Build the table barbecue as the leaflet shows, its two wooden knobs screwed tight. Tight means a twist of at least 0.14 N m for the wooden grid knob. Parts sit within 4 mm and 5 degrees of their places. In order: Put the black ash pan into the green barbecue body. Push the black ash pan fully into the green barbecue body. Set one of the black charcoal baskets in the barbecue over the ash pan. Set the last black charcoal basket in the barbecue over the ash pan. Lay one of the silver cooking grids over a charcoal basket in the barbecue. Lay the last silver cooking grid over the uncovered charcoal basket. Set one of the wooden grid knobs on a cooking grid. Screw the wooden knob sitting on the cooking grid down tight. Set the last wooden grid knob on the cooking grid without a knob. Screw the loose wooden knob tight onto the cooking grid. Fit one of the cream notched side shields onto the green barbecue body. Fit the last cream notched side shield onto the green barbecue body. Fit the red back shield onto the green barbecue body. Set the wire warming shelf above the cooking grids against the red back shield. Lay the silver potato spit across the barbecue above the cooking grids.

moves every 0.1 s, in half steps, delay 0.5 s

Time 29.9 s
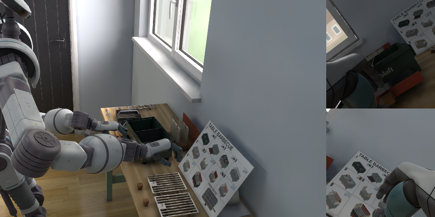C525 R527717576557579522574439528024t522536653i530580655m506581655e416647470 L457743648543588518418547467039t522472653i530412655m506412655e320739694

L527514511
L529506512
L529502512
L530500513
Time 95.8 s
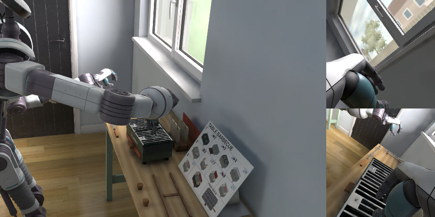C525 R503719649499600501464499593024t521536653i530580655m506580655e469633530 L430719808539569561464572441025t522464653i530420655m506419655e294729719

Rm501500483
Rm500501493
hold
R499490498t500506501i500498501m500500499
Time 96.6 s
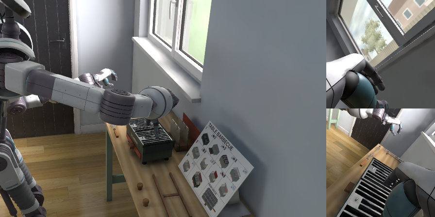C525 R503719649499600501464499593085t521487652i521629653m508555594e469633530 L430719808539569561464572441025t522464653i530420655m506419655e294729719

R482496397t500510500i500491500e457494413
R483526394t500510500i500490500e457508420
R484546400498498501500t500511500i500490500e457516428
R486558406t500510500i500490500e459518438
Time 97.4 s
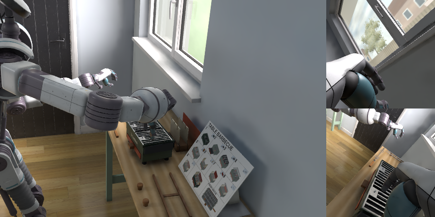C525 R498713625499600501464499593050t522511653i522608655m508555593e460628510 L430719808540569561463572442025t522464653i530420655m506419655e294729719

R489566414500498500500t500498500i500498500
R488562420t500502500i500496500
R489556428i500498500
R491546439t501513498i502488498m500500498e482504481
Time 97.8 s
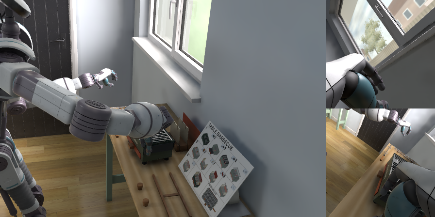C525 R495726606500600501463499593033t521522654i522595655m508555593e451632498 L430719808540569561464572441025t522464653i530420655m506419655e294728719

R494536454t500502500i500499500m500500501
R495526467
Rt499496501
R499504496
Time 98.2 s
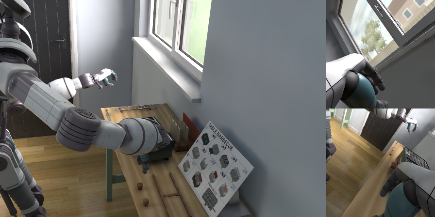C525 R492739589500600501462499592031t521522653i522592655m508554592e444636490 L430719808540569561464572441025t522464653i530420655m506419655e294728718

hold
hold
R504516502497498499500
R505532504
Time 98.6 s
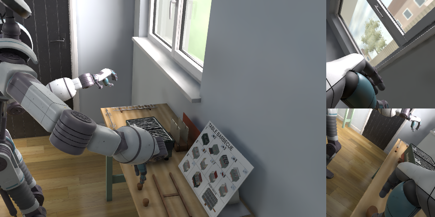C525 R491746580500600501462499592026t522526653i522589655m508554593e440636486 L430719808540569561464572441025t522464653i530420655m506419655e294729719

R505544504
R503542501
R500536500
R500524500
R502512499
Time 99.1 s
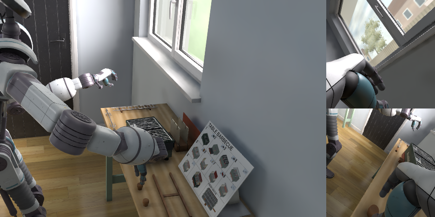C525 R491746580500600501462499592027t521525653i522590655m508554593e440637487 L430719808539569561464572441025t522464653i530420655m506419655e294729719

R500504500
hold
R500500500500498500500
hold
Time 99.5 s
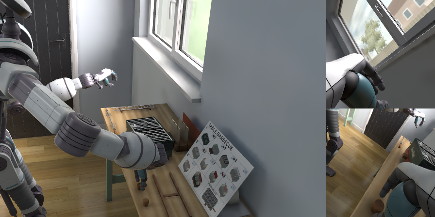C525 R492755580499600500461500592027t521525653i522590655m508554593e443641490 L430719808539569561464572441025t522464653i530420655m506419655e294729719

hold
Rt500504500i500498500
Rt500507500i500495500
hold
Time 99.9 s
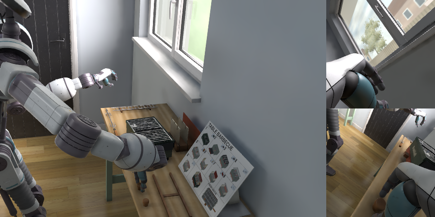C525 R492757580500600500461500592027t521525653i522590655m508554593e443642490 L430719808539569561464572441025t522464653i530420655m506419655e294729719

Rt500506500i500495500
Rt500505500i501495500
Rt500504500i501495500
Rt500504500i501495500
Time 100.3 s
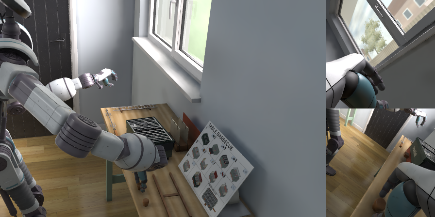C525 R492757580500600500460500592026t521526653i522590655m508554593e443642490 L430719808539569561464572441025t522464653i530420655m506419655e294729719

Rt500503499i500497499
Rt501508498i501493498m500500497
Rt501513496i501488496m500499496
Rt501514496i502487496
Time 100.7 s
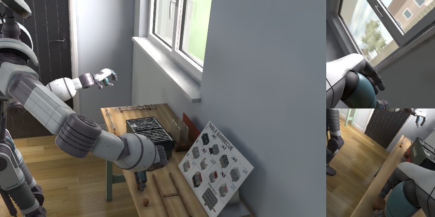C525 R492757580500600500460500592015t521534654i523584655m508554593e443642490 L430719808539569561464572441025t522464653i530420655m506419655e294729719

Rt501514496i502486496m500500496
R500498500i502487497m500500496
R500488500m500500496
R500474500m500500496
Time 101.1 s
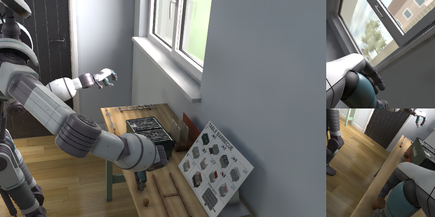C525 R492757580500600500460500592012t522536653i523581655m508555593e443642490 L430719808539569561464572441025t522464653i530420655m506419655e294729719

R500464500e494480492
R500464500m500500496e494478492
R500476500
Rm500501497
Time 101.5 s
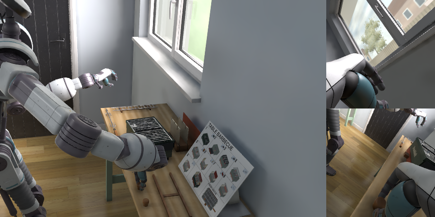C525 R492757580500600500460500592011t521537653i523581654m509554588e443642490 L430719808539569561464572441025t522464653i530420655m506419655e294729719

hold
hold
R493484522t502513497m500501499
R485468546
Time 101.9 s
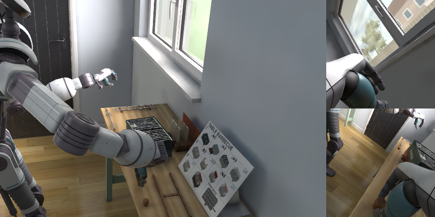C525 R492750580500600500460500592011t521537653i523581655m509554583e442638489 L430719808540569561464573442025t522464653i530420655m506419655e294728718

R480452568
R478446579500498500500
R476442588e527484526
R476444590501498502500e530482531
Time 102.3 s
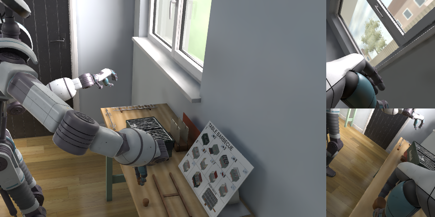C525 R492750580500600500460500592011t521537653i523581655m509555580e442638488 L430719808539569561464572441025t522464653i530420655m506419655e294728718

R478446591501498502500e534486537
R480448593501496502500e535488542
R481452594e539490548
R485450596e540488553
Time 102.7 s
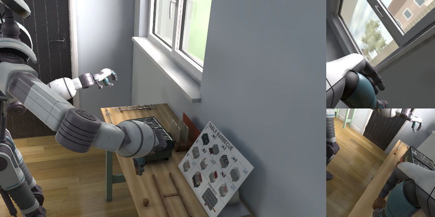C525 R489743590500600500460500592012t521537653i523581655m509556579e444636490 L430719808539569561464572441025t522464653i530420655m506419655e294728718

R486456598500498500500e541490559
R490456600e543490565
R489464603501496502500e543492572
R491474602e542494578
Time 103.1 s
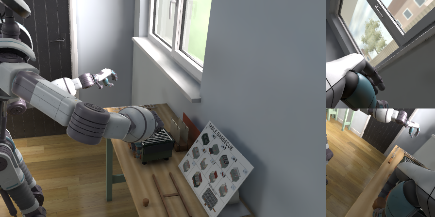C525 R484730611499600500458500591012t521537653i523581655m509556579e451633498 L430720808539569561463572441025t522464653i530420655m506419655e294729718

R493478605502498499500e541494583
R491488606502498499500e538498587
R493496605e533504591
R495500601502498499500e528506589
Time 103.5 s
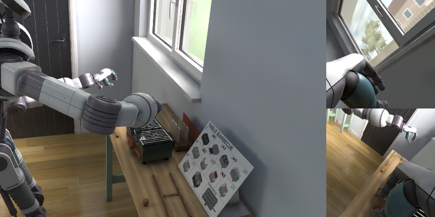C525 R481721629499600500457500590012t521537653i523581655m509556579e460631510 L430719808539569561464572442025t522464653i530420655m506419655e294729719

R495506590e522508581
R494516574e517512570
R497512557
R500508543502498499500
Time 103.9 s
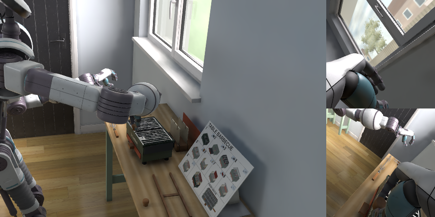C525 R479716650499600500455500589012t521537653i523581655m509556579e468630528 L430719808539569561464572441025t522464653i530420655m506419655e294729718

R498506523
hold
hold
hold
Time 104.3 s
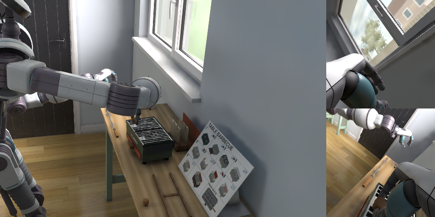C525 R478717672498600500454500589012t521537653i523581655m509556579e474631545 L430720808539569561463572441025t522464653i530420655m506419655e294729718

R500502500
hold
R499502498
R495504496
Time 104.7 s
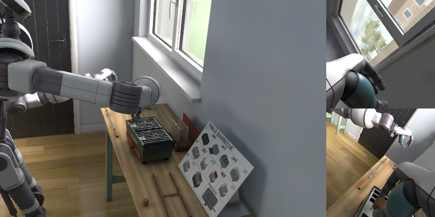C525 R478718678499600500453499588012t521537653i523581655m509556579e474633551 L430720808539569561464572441025t522464653i530420655m506419655e294729718

R492508496
R493510497
R497510499
R500512500
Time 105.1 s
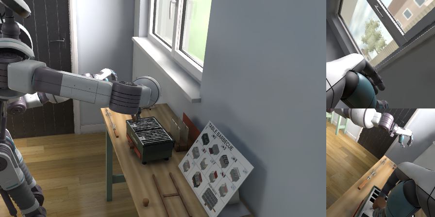C525 R478719678499600500453499588012t521537653i523581655m509556579e474633551 L430719808539569561464572441025t522464653i530420655m506419655e294729719

R500512500
R500512500
R500512500
R500512500
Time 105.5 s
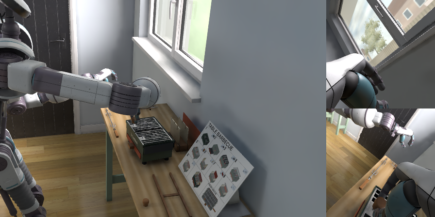C525 R476720677499600500453499588012t521537653i523581655m509556579e474634550 L430719808539569561464572441025t522464653i530420655m506419655e294729719

R500510500e502498503
hold
R500500500e499504498
hold
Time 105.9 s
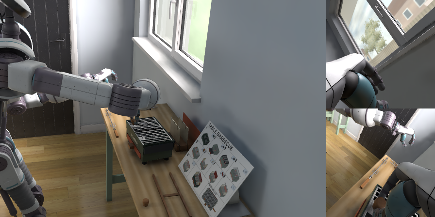C525 R476722677499600500453499588012t521537653i523581655m509556579e474635550 L430719808539569561464572441025t522464653i530420655m506419655e294729719

hold
hold
hold
hold
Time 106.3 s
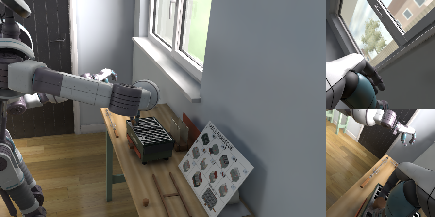C525 R476724677499600501453499588012t521537653i523581655m509556579e474635551 L430719808539569561464572441025t522464653i530420655m506419655e294729719

Rt501506499i501495499m500500501
Rt500496500i500504500m500500503
Rt498496500i501505500m500500504
Rt492498500i507502500
Rt486503500i514497500m500500503
Rt483508500i516492500
Rt488510500i512491500m500500502
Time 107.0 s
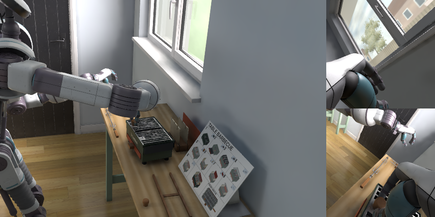C525 R476724677499600500453499588012t522536653i523581655m509556579e474636551 L430719808539569561464572441025t522464653i530420655m506419655e294729719

Rt496510499i503491499
Rt505511499i496490498m500500501
Rt509511499i493489497m500500501
Rt510505500i495492498m500500501
